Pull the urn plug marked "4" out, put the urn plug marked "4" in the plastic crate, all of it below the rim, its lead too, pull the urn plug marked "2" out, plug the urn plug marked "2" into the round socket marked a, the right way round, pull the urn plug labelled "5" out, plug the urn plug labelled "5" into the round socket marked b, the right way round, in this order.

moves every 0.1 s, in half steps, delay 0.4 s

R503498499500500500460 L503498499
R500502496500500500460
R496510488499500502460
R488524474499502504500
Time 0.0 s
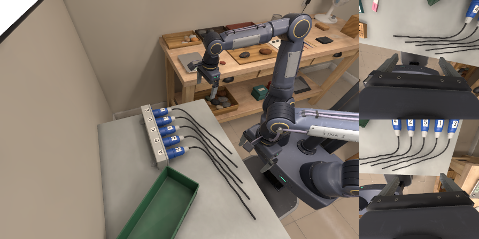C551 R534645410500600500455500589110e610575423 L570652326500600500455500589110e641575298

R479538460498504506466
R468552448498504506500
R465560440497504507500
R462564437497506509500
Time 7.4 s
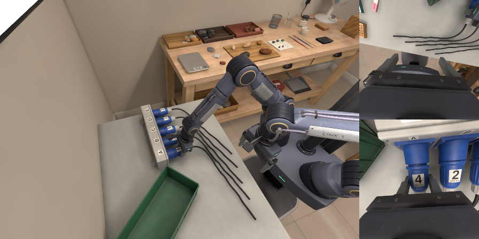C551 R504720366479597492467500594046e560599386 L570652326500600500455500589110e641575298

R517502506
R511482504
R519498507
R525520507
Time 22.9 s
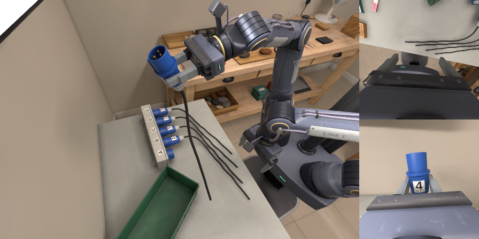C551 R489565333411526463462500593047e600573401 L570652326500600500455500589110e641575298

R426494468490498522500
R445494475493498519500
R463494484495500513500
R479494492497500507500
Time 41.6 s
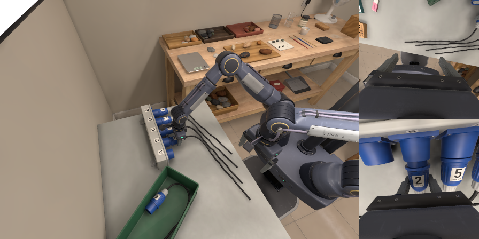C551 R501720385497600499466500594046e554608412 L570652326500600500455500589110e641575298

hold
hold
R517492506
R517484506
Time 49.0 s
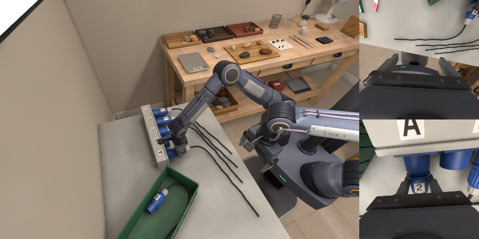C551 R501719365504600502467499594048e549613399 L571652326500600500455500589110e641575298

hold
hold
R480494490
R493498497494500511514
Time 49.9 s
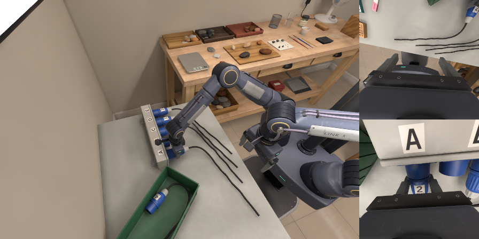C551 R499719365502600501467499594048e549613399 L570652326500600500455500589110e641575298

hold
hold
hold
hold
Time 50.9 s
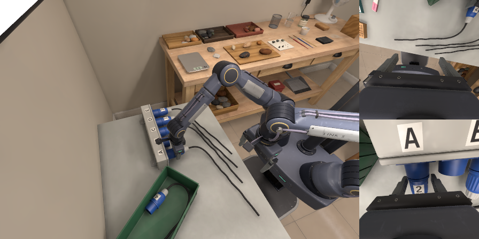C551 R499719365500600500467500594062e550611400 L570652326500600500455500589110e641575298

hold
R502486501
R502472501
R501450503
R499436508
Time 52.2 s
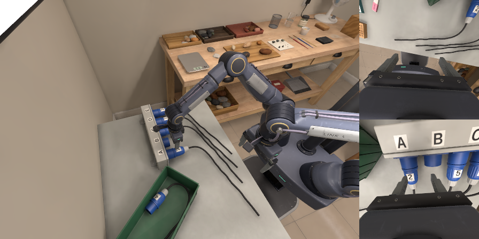C551 R496702374500600500467500594062e556603406 L570652326500600500455500589110e641575298

R490542545
R495556526
R501560509
R501552503 L504498500
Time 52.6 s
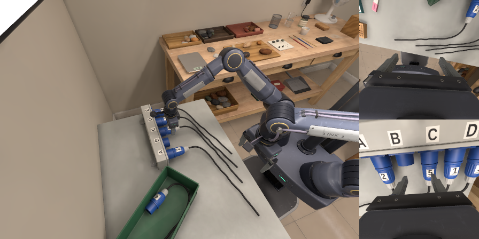C551 R491703396500600500467500594062e556607417 L570652326500600500455500589110e641575298

R502540501
R503524499
R503510499
hold
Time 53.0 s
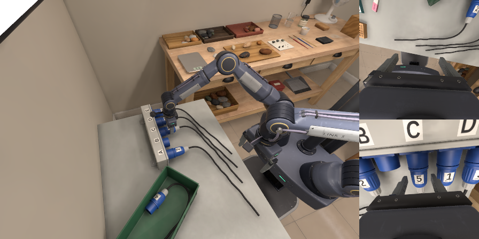C551 R489714401500600500467500594062e553612418 L570652326500600500455500589110e641575297

hold
R503496499500500500470
hold
hold
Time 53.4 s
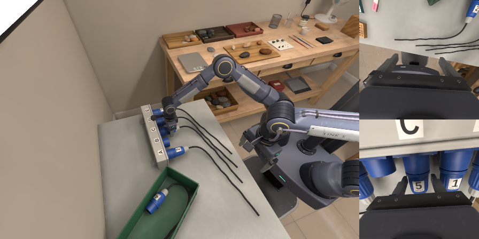C551 R489720402500600500467500594062e551615418 L570652326500600500455500589110e641575297

hold
hold
hold
hold
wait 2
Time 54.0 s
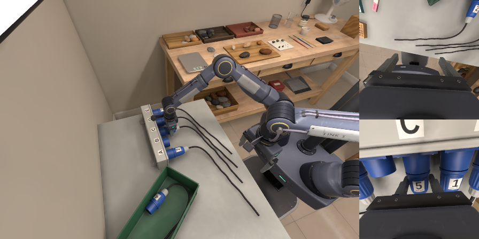C551 R490720401500600500467500594047e551615418 L570652326500600500455500589110e641575297

hold
R501498503
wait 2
R509484505
R516478508
R526500512
R531518514
R524500511
R516480508 L502500501
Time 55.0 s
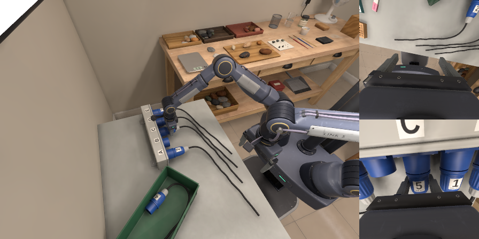C551 R490720401500600500466500594047e551615418 L570652326500600500455500589110e641575297

R522498510
R526518512
R522500510 L505498498
R514480507
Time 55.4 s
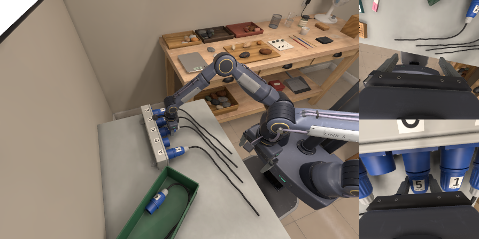C551 R490720402497600499466500594047e552613419 L570652326500600500455500589110e642574297

R520498510
R526518512
R520502510
R514480507e504498506
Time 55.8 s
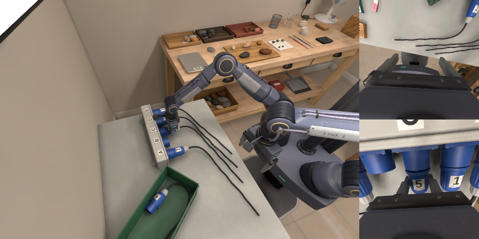C551 R491720402497600499466500594047e553613419 L570652326500600500455500589110e642574297

R520498510
R524520511
R520502510
R512480507
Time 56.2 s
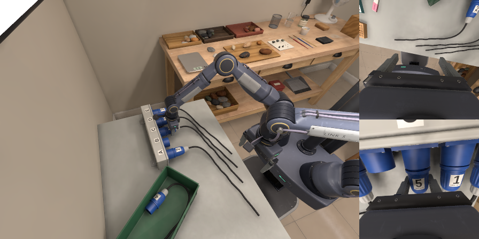C551 R491720402498600499466500594046e553613419 L570652325500600500455500589110e642575297

R518498509
R524520511
R518502509
R512480507 L502500501
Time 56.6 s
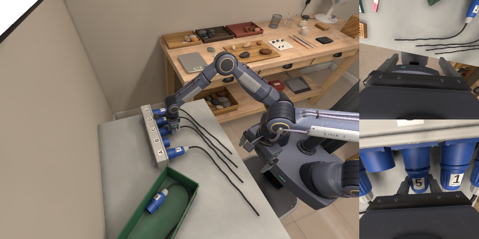C551 R492720402498600499466500594046e553613419 L570652325500600500455500589110e641575297

R518498509
R524520511
R518502509
R512482507
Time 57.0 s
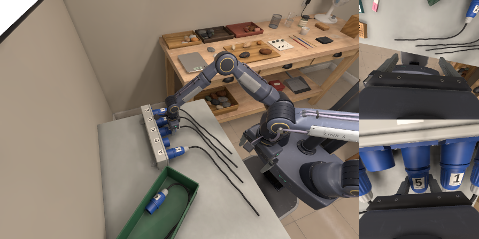C551 R492720402498600499466500594046e553612419 L570652325500600500455500589110e641575297

R520498510
R526520512
R520502510
R512480507
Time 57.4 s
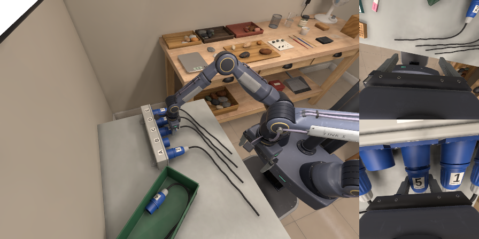C551 R492720402497600499466500594046e553612420 L570652326500600500455500589110e642575297

R518498509
R524520511
R518502509
R512482507
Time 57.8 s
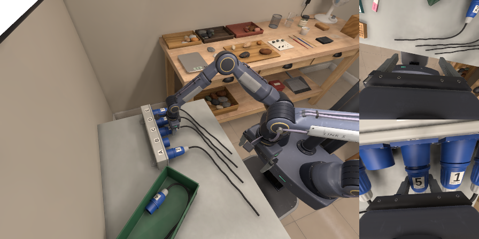C551 R493720403497600499466500594046e553612420 L570652326500600500455500589110e642575297

R518498509
R526520512
R520502510
R512480507
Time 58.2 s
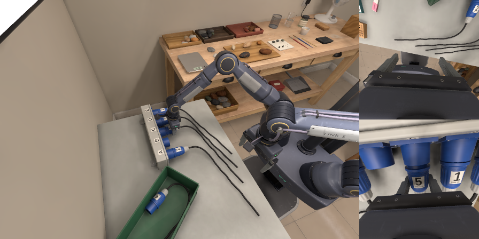C551 R493720403498600499466500594046e553612419 L570652326500600500455500589110e641575298

R518498509
R524520511
R518502509
R512480507e504498506
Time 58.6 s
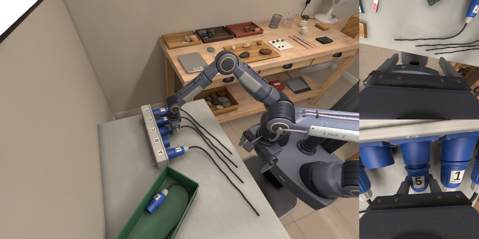C551 R493720403497600499466500594046e554611420 L570652326500600500455500589110e642575297

R518498509
R524520511
R518502509
R512480507
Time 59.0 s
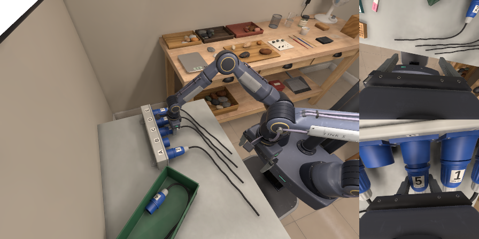C551 R494720403498600499466500594046e554611420 L570652326500600500455500589110e641575298

R518498509
R524520511
R520502510
R512482507
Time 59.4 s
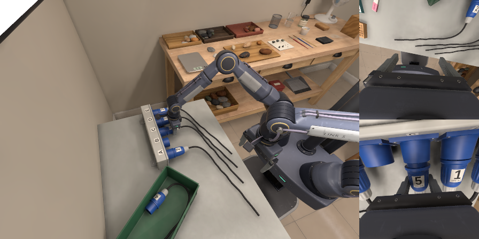C551 R494720403498600499466500594046e554611420 L570652326500600500455500589110e641575298

R518498509
R524520511
R520502510
R514482507
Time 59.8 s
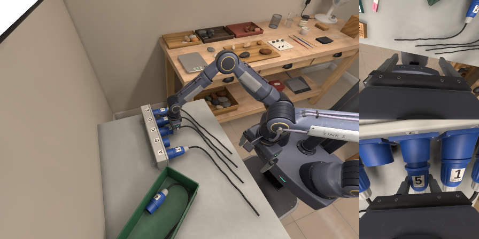C551 R494720403497600499466500594046e554611421 L570652326500600500455500589110e642575297

R520498510
R526520512
R520502510
R512478507
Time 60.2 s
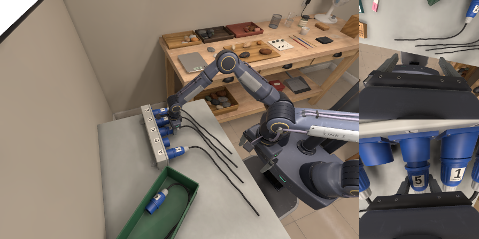C551 R494720403497600499466500594046e554611420 L570652326500600500455500589110e642575297

R514486507
R516500508
R518504509
hold
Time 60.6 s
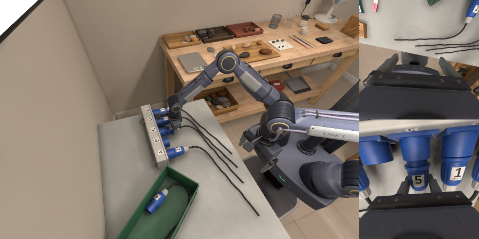C551 R495720403497600499466500594046e555611420 L570652326500600500455500589110e642575297

hold
hold
R518490509
R518484509
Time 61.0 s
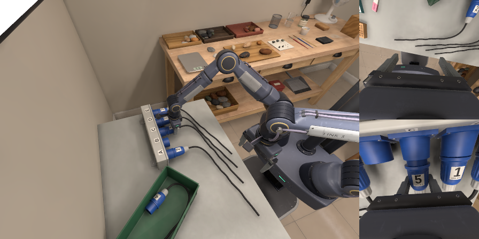C551 R495720403498600499466500594046e555610420 L570652326500600500455500589110e642575297

R526500512
R529514513
R526500512
R518484509
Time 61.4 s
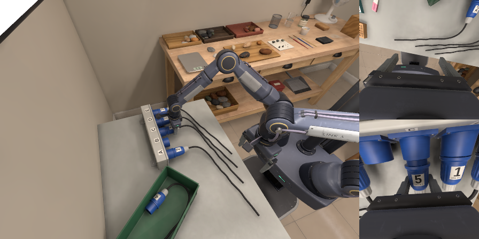C551 R495720403499600499466500594046e555610420 L570652326500600500455500589110e642575297

R522498510
R526514512
R522500510
R516484508
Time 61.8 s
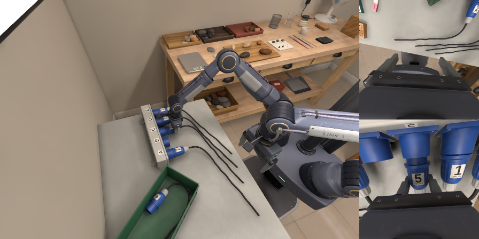C551 R496720404498600499466500594046e555610421 L570652326500600500455500589110e642575297

R520498510
R524516511
R520502510
R514482507
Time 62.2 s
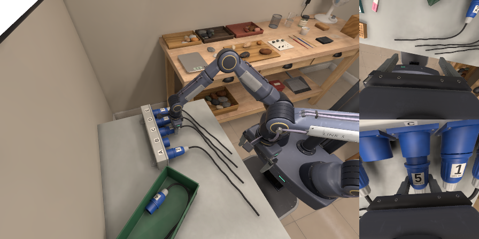C551 R496720404498600499466500594046e555610421 L570652326500600500455500589110e642575297

R520496510e501502509
R524516511
R518502509
R512482507
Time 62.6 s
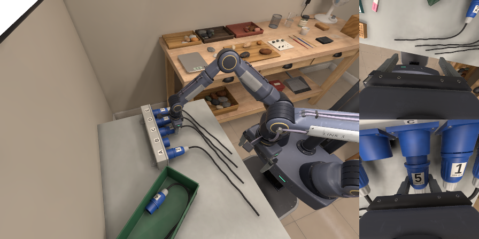C551 R497719404499600499466500594046e555609420 L570652326500600500455500589110e642575297

R516496508
R520516510
R514502507 L504498500
R507480505
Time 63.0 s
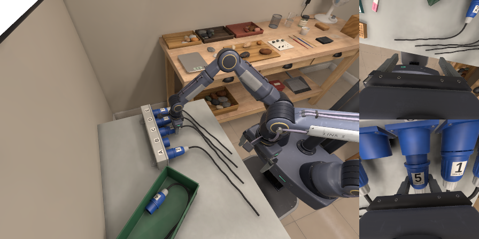C551 R497719404499600500466500594046e556609421 L570652326500600500455500589110e641575298

R511496504
R515516506
R511502504
R504478501
